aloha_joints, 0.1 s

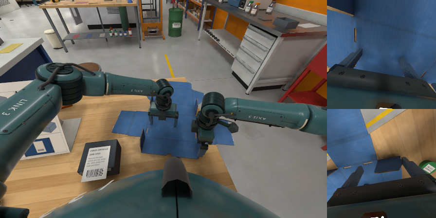R joints 72 37 -92 112 -110 84 -11, 392 -121 51, 3 -1 -100, -100 5 -3, 109. L joints 84 11 -110 73 -90 68 -120, 494 34 15, 0 0 -100, -5 -100 0, 104. Torso joints 423. Base. Head 4 47. Camera 105 6 531, 68 5 -73, 7 -100 0
[1.458, 0.197, -1.927, 1.279, -1.565, 1.184, -2.092, 0.95, 1.263, 0.654, -1.612, 1.948, -1.912, 1.459, -0.198, 0.99, 0.423, 0.000, 0.000, 0.000, 0.070, 0.819]

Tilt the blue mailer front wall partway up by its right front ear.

[1.432, 0.168, -1.946, 1.234, -1.574, 1.183, -2.096, 0.95, 1.318, 0.653, -1.606, 1.934, -1.881, 1.466, -0.216, 0.99, 0.421, 0.000, 0.000, 0.000, 0.069, 0.818]
